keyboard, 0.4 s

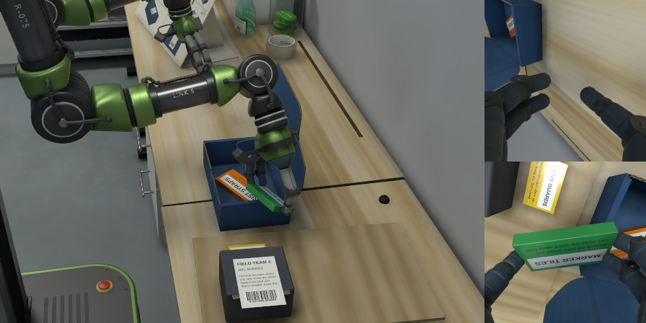R 84 794 969, 1 100 -1, -55 1 83, 81, tips 0 -50 145, 12 52 146, -12 45 147. L -74 789 1450, 40 68 -61, -15 71 69, 30, tips 0 24 145, 12 -23 147, -12 -23 146. Base. Camera 922, 2 60 80, 100 -3 0

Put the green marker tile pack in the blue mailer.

R> a26 f7 w105 q5 x14
